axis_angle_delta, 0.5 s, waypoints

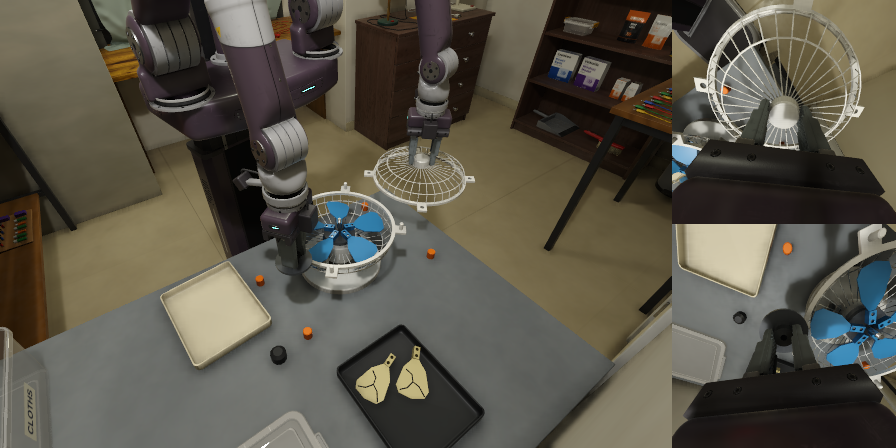R 418 -221 160, 0 -1 -100, -42 91 -1, 25. L 393 222 147, -1 0 -100, 79 61 -1, 41. Base. Camera 783 -473 632, -52 52 -68, 71 70 -2

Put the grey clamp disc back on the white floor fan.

right position: -2.2 12.4 1.2; rotation: 0.93 0.36 0.09 0.6; gripper: 0.0
left position: 0.0 0.0 0.0; gripper: 3.1
base: 0.0 0.0 0.0
